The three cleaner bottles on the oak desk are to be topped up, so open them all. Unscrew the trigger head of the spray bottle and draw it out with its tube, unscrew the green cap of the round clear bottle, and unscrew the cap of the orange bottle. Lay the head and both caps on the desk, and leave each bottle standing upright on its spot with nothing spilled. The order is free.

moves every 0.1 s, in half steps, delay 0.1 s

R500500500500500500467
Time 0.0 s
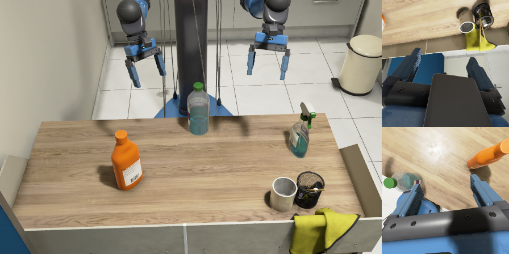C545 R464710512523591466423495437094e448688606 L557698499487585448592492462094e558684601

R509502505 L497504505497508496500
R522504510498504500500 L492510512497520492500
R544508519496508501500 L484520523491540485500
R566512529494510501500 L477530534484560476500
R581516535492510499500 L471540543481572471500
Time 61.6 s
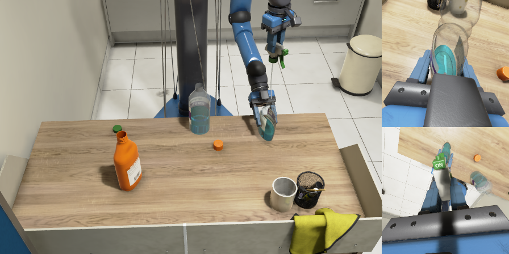C545 R568690527503600497418501442022e511654583 L571774521512546412401499486055e553732651

R502474500 L513498492500502498500
R502488500500500498500 L520498488500504498500
R500498500498502498500 L539500477500506500500
R498508498494504501500 L561500465500510500500
R493526495489512504500 L576498455502514500500
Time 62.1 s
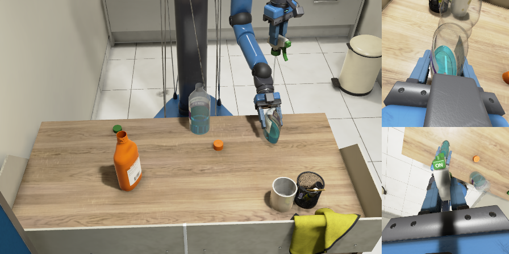C545 R568684527504600495418501443022e511649582 L576774517510546412401500489055e554732646

R486542492479522508500 L581498452500514498500
R480558489471528509500 L574500457500512498500
R476568488465532510500 L559504468500510500500
R474570490461530509500 L535510482500506500500
R474570488459526509500 L515518493
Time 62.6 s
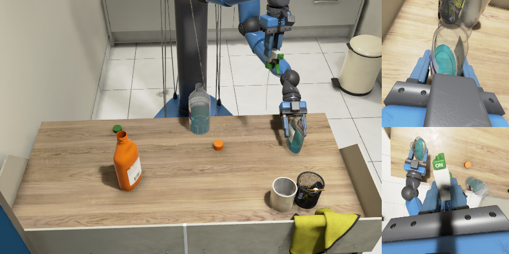C545 R564697524494596474408485463022e511669588 L596775505499547412400500501055e563730628

R474570488457522507500 L504518499
R474568488456518505500 L500514500
R474570490456512505500 L498508500
R476572490456508505500 L498504500
R476572488456502503500
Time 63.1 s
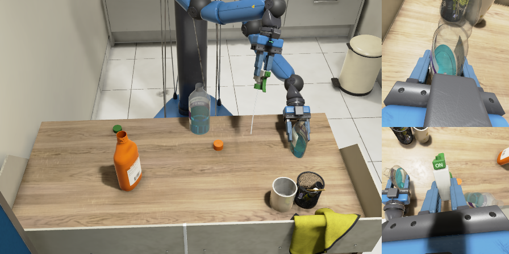C545 R557716521480578441405469491022e507693601 L598779504499546411400501502055e565729625

R478574488458496503500
R478578490458490503500
R480580489460486501500
R480582489464480500500
R480584489466474502500
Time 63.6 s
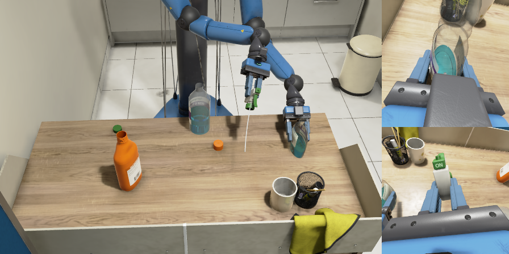C545 R551737518482548414406465500022e495711613 L598779504499546411400501502055e565729624

R480586491472468503500
R483588493478462502500
R485590494484460503500
R485590496489462504500
R489582498494470503500
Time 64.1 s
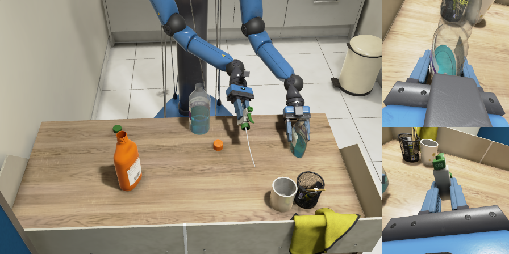C545 R546764516514524404411460477022e478722619 L598779504499546411400501502055e565729624

R494572499498480502500
R498554498500490502500
R498540498
R500524498
R500512500
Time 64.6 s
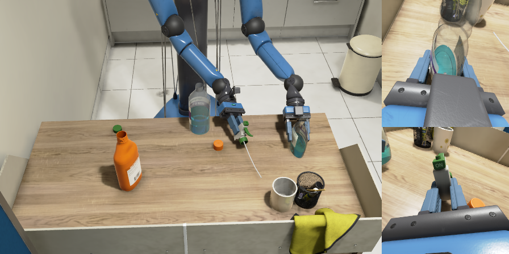C545 R544780516527523406416458466022e481720614 L598779504499546411400501502055e565729625

hold
R502500500
hold
hold
L500500500500500500500
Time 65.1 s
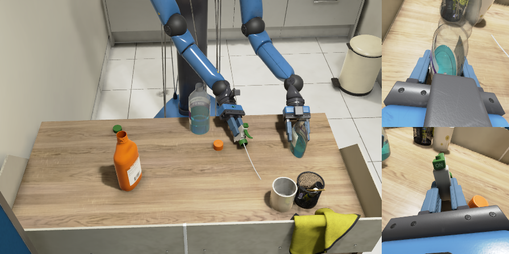C545 R544781515526523406416459466022e483718612 L598779504499546411400501502055e565729624

hold
hold
hold
L500498500
hold
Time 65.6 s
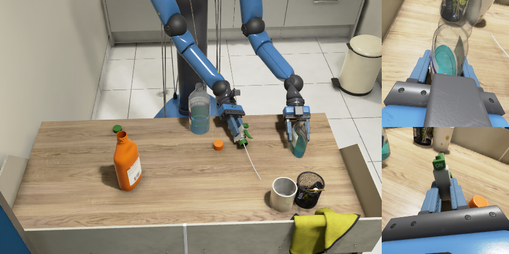C545 R545781515526523406416459466022e483718612 L598779504499546411400501502055e565729625

hold
hold
R498500500500500500540 L500498500500500500539
R498500500500500500540 L500500500
R500500500500500500540
